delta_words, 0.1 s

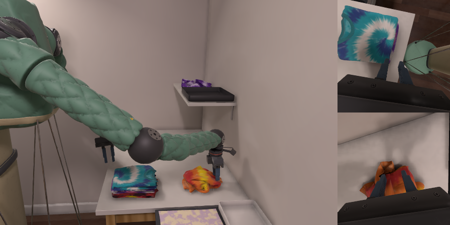R 256 645 1101, 9 100 2, 7 1 -100, 42. L -290 573 1113, 18 92 -35, -98 14 -14, 26. Base. Camera 1472, 1 27 96, 100 -2 0

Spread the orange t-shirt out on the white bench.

R left 1 down 7 near 1 L right 0 B500500500
